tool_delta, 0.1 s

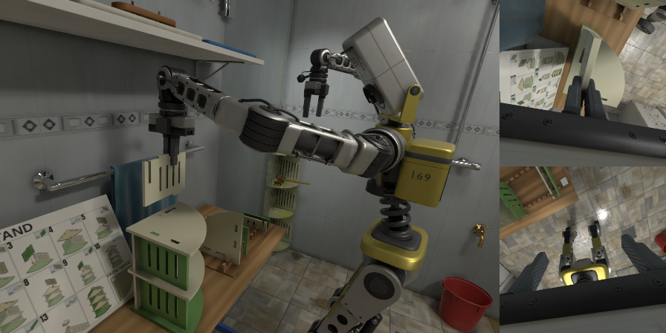R 257 81 1074, 0 100 0, 61 0 79, 110. L -196 206 697, -1 100 -5, 94 -1 -34, 7. Base. Camera 602, 2 28 96, 100 -8 0

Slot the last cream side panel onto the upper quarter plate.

R500500500 L475497526502505512493 B500500500
